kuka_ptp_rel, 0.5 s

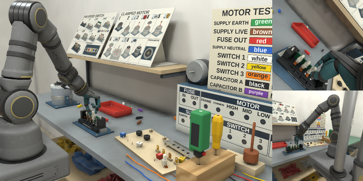R joints -5 9 30 132 -78 26 103, 417 178 79, 3 0 -100, 100 -2 3, 7, tips 13 25 105, 13 53 105, 5 37 61. Torso joints 502. Base. Camera -135 -810 442, 61 76 -23, 78 -63 0

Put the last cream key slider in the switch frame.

PTP_REL {A1 6.54, A2 -10.45, A3 -2.54, A4 2.84, A5 24.52, A6 -5.40, A7 -27.66}
GRIP(8.9)
SET_middle({middle_x 0.0, middle_y 0.0, middle_z 1.0})
